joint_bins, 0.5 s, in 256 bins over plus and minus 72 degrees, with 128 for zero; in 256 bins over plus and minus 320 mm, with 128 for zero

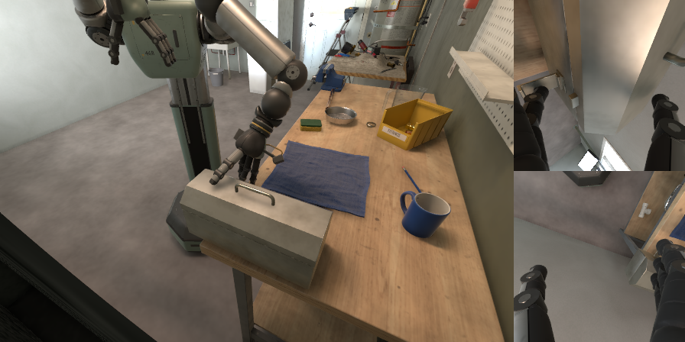R joints 145 -6 -116 79 -70 60 83, 480 71 384, 0 0 -100, 0 100 0, 126, tips 0 -75 145, 23 74 147, 0 74 147, -23 74 147. L joints 110 1 134 80 77 -6 -20, 672 301 121, 44 -52 -73, 68 -35 65, 126, tips 0 75 145, 23 -101 131, 0 -70 148, -23 -101 131. Torso joints 790. Camera 1146 382 527, -78 -1 -62, -1 100 -1

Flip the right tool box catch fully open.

128 129 129 129 128 127 129 255 128 128 128 128 128 128 128 128 128 128 128 128 135 119 122 134 127 133 131 243 128 126 128 128 128 128 128 131 128 128 128 128 128
